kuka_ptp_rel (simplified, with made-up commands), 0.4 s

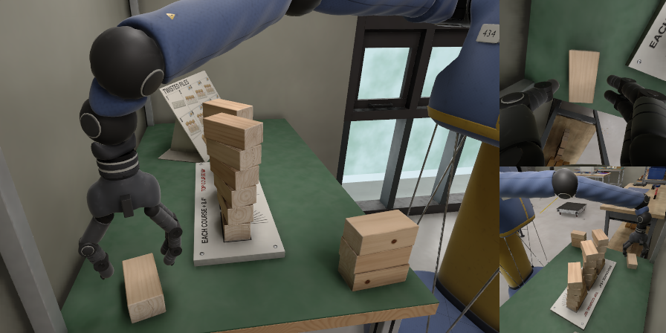R joints 95 -7 -129 37 -68 33 -47, 1013 51 88, 0 0 -100, -99 -11 1, 84, tips 0 -54 177, 15 52 178, -15 52 178. Torso joints 644. Base. Camera 962 538 486, -29 -86 -43, -95 32 0

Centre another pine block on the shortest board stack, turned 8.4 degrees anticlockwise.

PTP_REL {A1 -2.49, A2 -1.00, A3 -1.11, A4 -2.63, A5 1.22, A6 -0.19, A7 -0.02}
GRIP(68.2)
SET_thumb({thumb_x 0.0, thumb_y 5.1, thumb_z 0.0})
SET_index({index_x 0.0, index_y -4.7, index_z 0.0})
SET_middle({middle_x 0.0, middle_y -5.2, middle_z 0.0})
